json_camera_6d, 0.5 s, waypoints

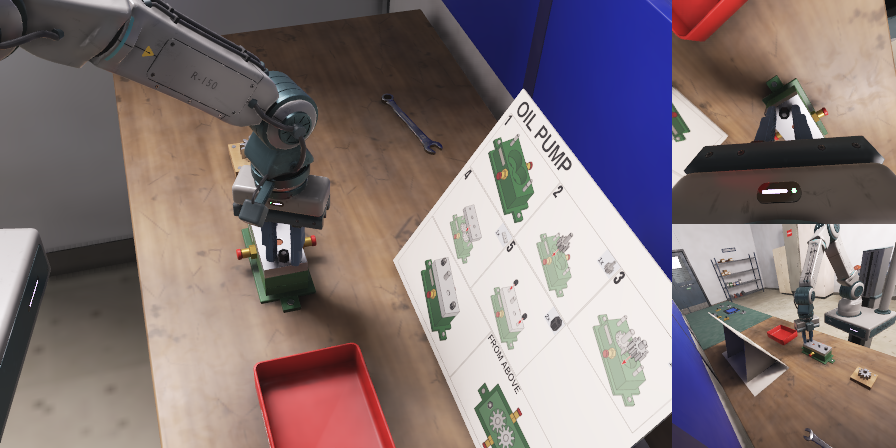R -67 37 1061, -1 73 69, -98 -16 15, 22. Camera 830, 1 -72 -69
{"arm": {"position": [-0.067, 0.037, 1.061], "rotation": [-0.215, 0.668, -0.712, -0.977, -0.157, 0.147], "gripper": 0.022}}

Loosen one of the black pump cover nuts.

{"arm": {"position": [-0.067, 0.036, 1.061], "rotation": [-0.985, 0.111, -0.131, -0.172, -0.675, 0.717], "gripper": 0.022}}
